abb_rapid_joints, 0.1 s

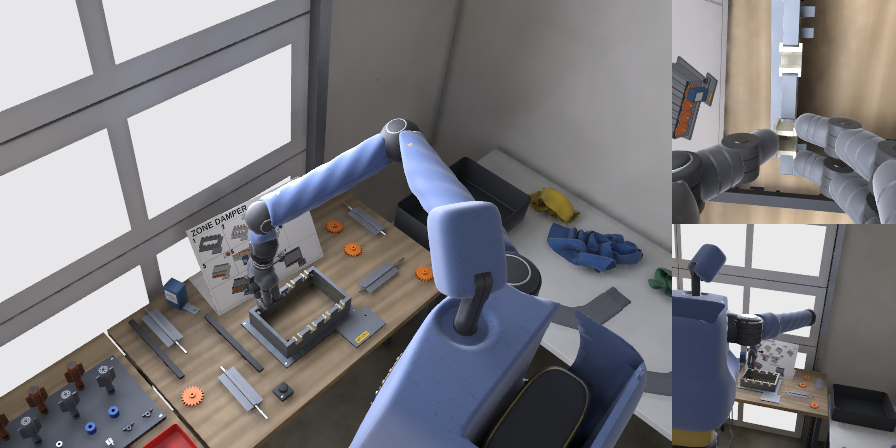R joints 87 35 -109 103 -69 -13 -16, 742 -169 109, 9 -1 -100, -99 13 -9, 11, tips 0 -15 176, 15 18 177, -15 18 177. Torso joints 899. Base. Camera -164 689 1736, 42 -55 -72, -76 -64 5
MoveAbsJ [87.0,35.2,-109.1,103.2,-68.9,-12.5,-15.5], vmax, fine, tool0;
g_MoveTo 10.7;
Set_thumb [0.0,-15.4,175.9];
Set_index [15.2,17.5,177.0];
Set_middle [-15.2,18.1,177.3];
Set_torso [898.9];
Set_base [0.0,0.0,0.0];

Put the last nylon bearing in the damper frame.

MoveAbsJ [86.7,35.6,-109.6,104.2,-67.6,-15.1,-14.2], vmax, fine, tool0;
g_MoveTo 0.0;
Set_thumb [0.0,-7.6,172.9];
Set_index [15.2,11.5,175.0];
Set_middle [-15.2,11.1,175.3];
